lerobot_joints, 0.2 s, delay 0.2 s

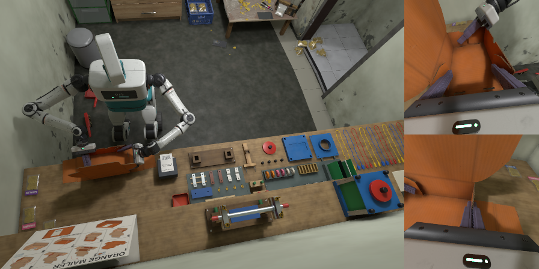R joints 79 61 -88 128 -150 65 74, 560 -215 795, 81 8 -58, 10 -99 0, 3. L joints 66 37 -68 94 -71 51 -45, 507 -28 793, 7 -85 -52, -100 -8 -1, 120. Torso joints 166. Base. Camera 969 289 2326, -37 13 -92, 10 99 10
{"right_j1.pos": 79.4, "right_j2.pos": 61.3, "right_j3.pos": -87.8, "right_j4.pos": 127.8, "right_j5.pos": -150.0, "right_j6.pos": 64.9, "right_j7.pos": 74.3, "right_grip.pos": 2, "left_j1.pos": 66.3, "left_j2.pos": 37.2, "left_j3.pos": -68.1, "left_j4.pos": 93.9, "left_j5.pos": -71.2, "left_j6.pos": 50.7, "left_j7.pos": -44.9, "left_grip.pos": 94, "t1.pos": 165.9, "forward.pos": 0.0, "left.pos": 0.0, "turn_left.pos": 0.0}

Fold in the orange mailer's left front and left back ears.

{"right_j1.pos": 79.1, "right_j2.pos": 60.7, "right_j3.pos": -87.9, "right_j4.pos": 127.6, "right_j5.pos": -151.3, "right_j6.pos": 66.2, "right_j7.pos": 75.4, "right_grip.pos": 0, "left_j1.pos": 66.3, "left_j2.pos": 46.8, "left_j3.pos": -63.8, "left_j4.pos": 96.0, "left_j5.pos": -63.4, "left_j6.pos": 59.3, "left_j7.pos": -46.9, "left_grip.pos": 87, "t1.pos": 165.9, "forward.pos": 0.1, "left.pos": 0.1, "turn_left.pos": 0.0}
